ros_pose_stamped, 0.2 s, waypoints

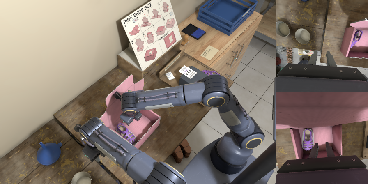R 490 57 132, 16 -23 -96, 5 -97 24, 24. L 446 292 171, 0 0 -100, 6 -100 0, 30. Base. Camera 81 467 1124, 40 -43 -81, -73 -68 0
right_pose: {position: {x: 0.4897, y: 0.0569, z: 0.1318}, orientation: {x: 0.990, y: 0.035, z: 0.076, w: 0.117}}
right_gripper: {position: 0.0243}
left_pose: {position: {x: 0.4465, y: 0.2915, z: 0.1707}, orientation: {x: 1.000, y: 0.029, z: 0.001, w: 0.002}}
left_gripper: {position: 0.0295}
base: {forward: 0.0000, left: 0.0000, turn_left: 0.000}

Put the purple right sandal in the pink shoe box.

right_pose: {position: {x: 0.4574, y: 0.0034, z: 0.1358}, orientation: {x: 0.991, y: 0.035, z: 0.070, w: 0.111}}
right_gripper: {position: 0.0562}
left_pose: {position: {x: 0.4467, y: 0.2917, z: 0.1707}, orientation: {x: 1.000, y: 0.029, z: 0.001, w: 0.001}}
base: {forward: 0.0000, left: 0.0001, turn_left: 0.000}
